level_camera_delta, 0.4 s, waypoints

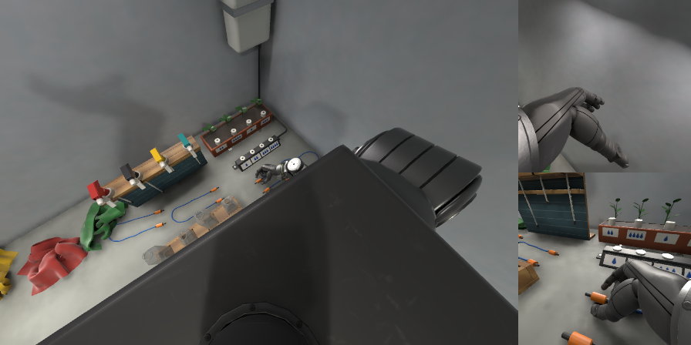R 5 767 309, -50 77 -39, -62 0 79, 18, tips 13 18 105, 13 60 106, 5 37 63, -8 34 55, -18 33 50. L -447 73 101, 3 31 95, 100 3 -5, 81, tips 13 10 103, 18 -89 104, 3 -89 105, -11 -90 102, -24 -88 86. Base. Head -34 66. Camera 783, 0 91 41, 100 0 0

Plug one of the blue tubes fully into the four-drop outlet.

R498507500500500500500t500500500i500500500m501500500r500500500l500500500 L500500500 B500500500
